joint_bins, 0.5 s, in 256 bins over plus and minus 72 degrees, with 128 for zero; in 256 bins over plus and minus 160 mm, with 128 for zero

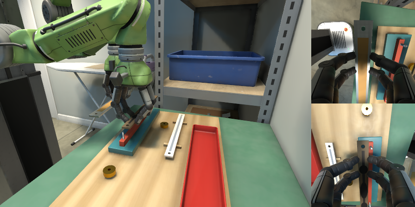R joints -11 -17 59 68 125 141 -40, 462 -124 96, 0 0 -100, -100 8 0, 14, tips 18 -14 144, 18 16 145, -18 16 145, -18 -15 145. L joints -29 -30 53 90 119 149 -36, 353 46 91, 0 0 -100, 100 -7 0, 24, tips 18 19 145, 18 -21 146, -18 -21 146, -18 19 145. Torso joints 805. Base. Camera 598 -518 297, -18 91 -37, 98 19 -1

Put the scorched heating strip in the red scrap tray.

145 167 109 101 138 114 121 1 128 128 128 128 128 128 128 128 128 128 128 128 128 128 128 128 128 128 128 20 128 128 128 128 128 127 128 128 127 128 128 129 128 128 128 128
